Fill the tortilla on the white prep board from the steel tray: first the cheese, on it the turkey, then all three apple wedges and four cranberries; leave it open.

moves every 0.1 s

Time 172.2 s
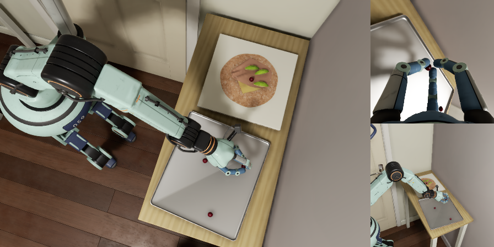C575 R547739281576558471495461408012t500486647i510506645m488509647e445638316

R504491535500495501500
R505490545500492502500
R505491551501490502500
R505494554501489501500
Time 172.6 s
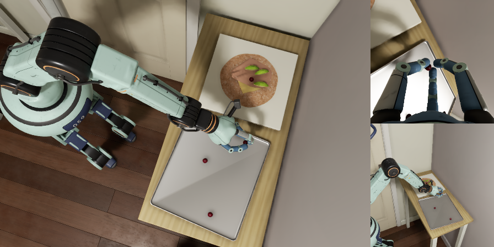C575 R549735302578560481507461408012t500486647i510506645m488509647e443634322

R506496554501487501500
R506498554501487502500
R506499554500487502500
R507499555500487502500
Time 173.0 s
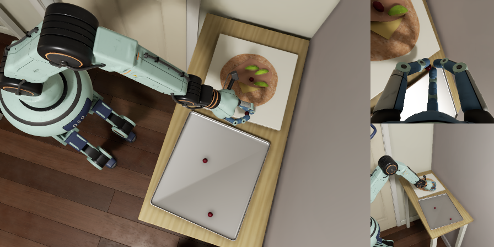C575 R551734326579561495525462411011t500486647i510506645m488509647e442633329

R507500554501488502500
R506503553501490502500
R505507550500492501500
R505513541500495500500
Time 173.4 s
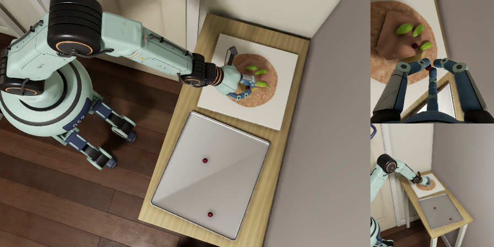C575 R553736348577563506537462415011t500486647i510506645m488509647e445634336

R504519531
R502522519
R500520510
R500514504
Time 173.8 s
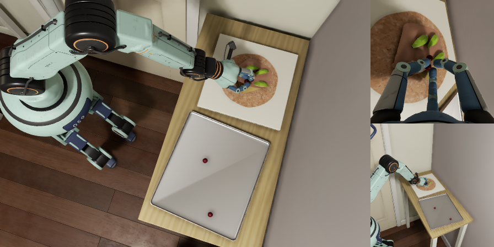C575 R553745355577563507538463415011t500486647i510506645m488509647e450639340

R500509501
R500504500
hold
hold
